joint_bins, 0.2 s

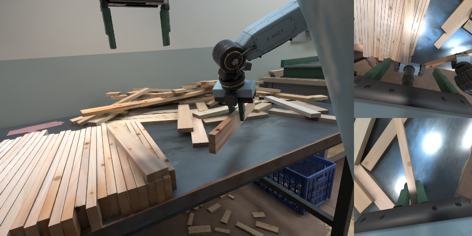R joints 98 34 -119 98 -109 79 -53, 500 -246 82, 22 -36 -90, -85 -53 0, 17. L joints 103 15 -82 76 -80 104 -116, 484 47 317, 0 0 -100, 0 -100 0, 110. Torso joints 273. Camera 43 171 271, 88 -39 -29, -43 -90 -9

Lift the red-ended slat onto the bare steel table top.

128 138 127 129 132 135 145 0 128 128 128 128 128 128 128 255 128
